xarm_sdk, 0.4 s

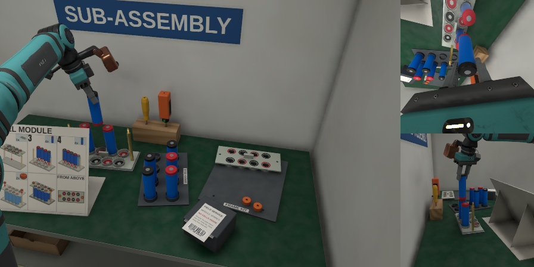R 727 172 1061, 22 -24 -95, 75 67 0, 37. Camera -72 -461 1587, 78 23 -58, 30 -95 2
arm.set_servo_cartesian([727.3, 171.8, 1060.9, 179.8, 18.6, 131.6])
arm.set_gripper_position(288)

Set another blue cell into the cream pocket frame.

arm.set_servo_cartesian([722.1, 181.0, 964.6, 180.3, 18.5, 128.1])
arm.set_gripper_position(211)
